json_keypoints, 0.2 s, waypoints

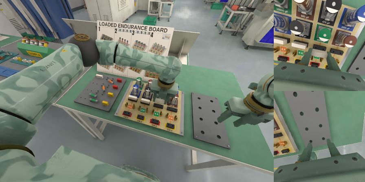R 418 -285 103, 0 0 -100, 0 -100 0, 49. L 469 -3 64, 0 1 -100, 1 -100 -1, 47. Base. Head 17 50. Camera 146 22 496, 62 19 -76, 29 -96 0
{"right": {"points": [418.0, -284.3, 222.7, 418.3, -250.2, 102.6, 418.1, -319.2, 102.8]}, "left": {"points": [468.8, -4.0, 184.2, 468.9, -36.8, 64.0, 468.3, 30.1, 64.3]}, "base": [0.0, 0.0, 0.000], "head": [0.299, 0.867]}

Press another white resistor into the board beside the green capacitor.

{"right": {"points": [417.9, -283.8, 222.9, 418.2, -249.7, 102.8, 418.0, -318.7, 103.1]}, "left": {"points": [469.0, -3.6, 177.6, 469.3, -31.9, 57.6, 468.8, 25.1, 57.7]}, "base": [0.0, -0.2, 0.000]}
